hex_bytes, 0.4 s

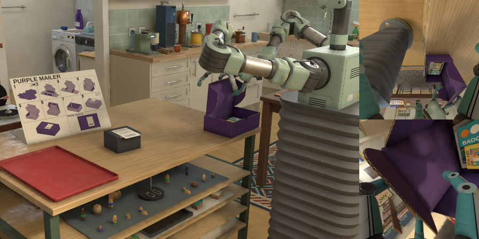R 255 466 2106, -62 57 54, -36 41 -84, 103, tips 0 -56 146, 54 31 149, -52 30 142. L 203 418 1793, 14 98 16, -97 10 21, 142, tips 0 109 127, 95 -55 129, -95 -55 129. Base. Camera 1587, 1 30 95, 100 -3 0

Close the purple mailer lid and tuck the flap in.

7BE7DE78E79D84081A61180087B8117CC7E47E78FA7AB84E7B584281881D7E07C300080076788375F85F86F88785C869800800800
